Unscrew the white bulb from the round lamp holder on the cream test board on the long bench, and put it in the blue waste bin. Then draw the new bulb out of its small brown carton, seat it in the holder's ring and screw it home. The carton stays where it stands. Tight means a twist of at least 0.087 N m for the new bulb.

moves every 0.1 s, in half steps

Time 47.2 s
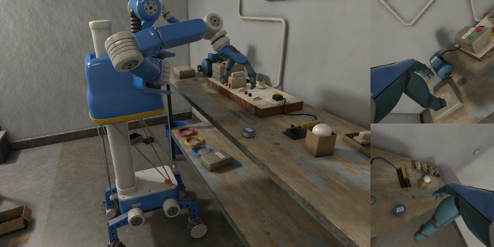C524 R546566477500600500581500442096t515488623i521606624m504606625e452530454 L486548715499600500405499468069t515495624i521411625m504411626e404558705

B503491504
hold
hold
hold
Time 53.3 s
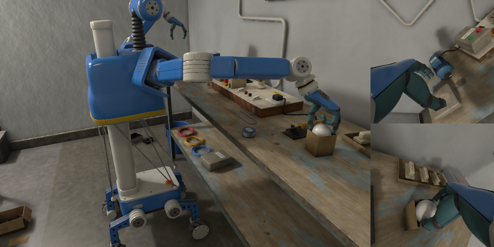C524 R613600446500600500583500444034t515513625i515579626m506544574e508545455 L486549714499600500406499467069t515495624i521411625m504411626e405558703

Rt500501499i500497499
Rt500507499i501492499m500500498
Rt501513498i502487498m500500497
Rt501515498i502486498m500500497
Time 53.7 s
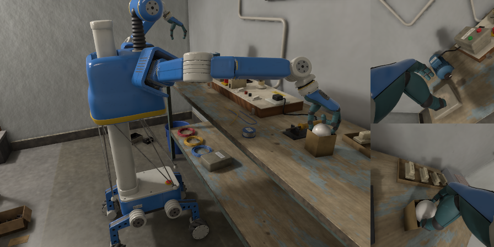C524 R613600446500600500583500444033t515513624i515578626m506544572e508545455 L486549714499600500406499467069t515495624i521411625m504411626e405558703

Rt501516498i501484497m500500497
Rt501516498m500500497
Rm500500497
Rm500500497
hold
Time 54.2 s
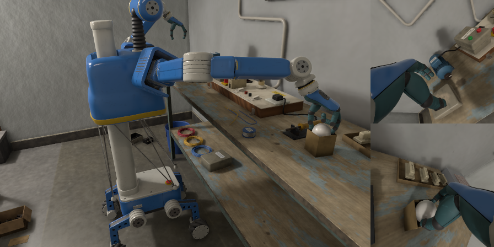C524 R613600446500600500583500444033t515513624i515577625m506544568e508545455 L486549714499600500406499467069t515495624i521411625m504411626e405558703

R498492501m500500497
R498484501
R498470500m500500497
R498460500
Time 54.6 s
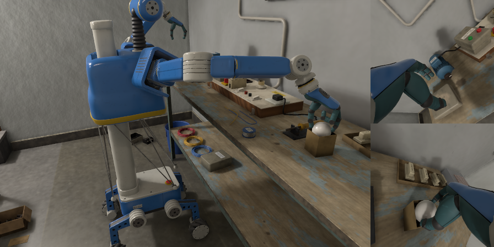C524 R613598446500600500583500444033t515513624i515577625m506544565e508545455 L486549714499600500406499467069t515495624i521411625m504411626e405558703

R498448500
R498436500m500501499
R498414501
R496394507
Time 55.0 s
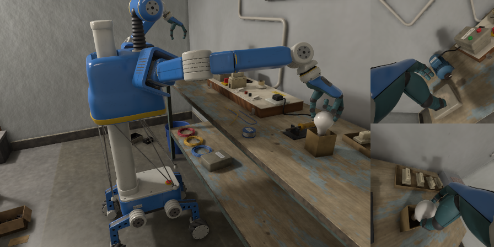C524 R613587446500600500583500444033t515513624i515577625m506545563e508543455 L486549714499600500406499467069t515495624i521411625m504411626e405558703

R495390528500490500500
R495404556500478500500
R493436587500470500500
R493466607500468500500
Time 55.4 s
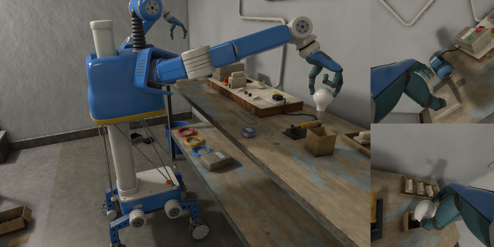C524 R612570453500600500588500452033t515513624i515577625m506545563e510541457 L486549714499600500406499467069t515495624i521411625m504411626e405558703

R490486619500468500500
R489494621500466500500
R489496621500466500500
R491496621502468500500e518496512
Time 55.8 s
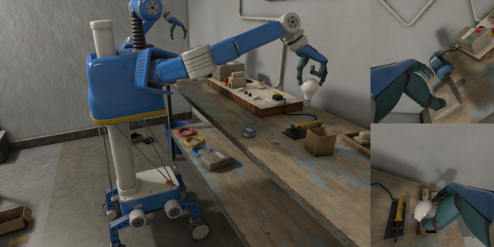C524 R611568478500600500597500474033t515513624i515577625m506545563e510541457 L486549714499600500406499467069t515495624i521411625m504411626e405558703

R491496621502468500500
R491496621500468500500
R489498621500466500500
R490496619500468500500
